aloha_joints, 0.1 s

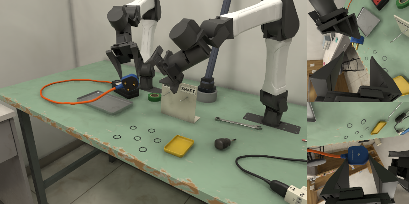R joints 17 -14 116 34 70 0, 369 -146 171, 53 51 -67, -50 83 24, 57. L joints 30 11 93 33 52 71, 371 -38 216, 15 -80 -58, -37 50 -79, 75. Camera 1014 400 458, -75 -52 -41, -57 82 2
[0.520, 0.200, 1.629, 0.567, 0.900, 1.248, 1.00, 0.296, -0.248, 2.027, 0.588, 1.229, -0.004, 0.77]

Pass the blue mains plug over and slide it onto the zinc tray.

[0.524, 0.224, 1.611, 0.570, 0.890, 1.222, 1.00, 0.319, -0.248, 2.013, 0.594, 1.220, -0.004, 0.70]
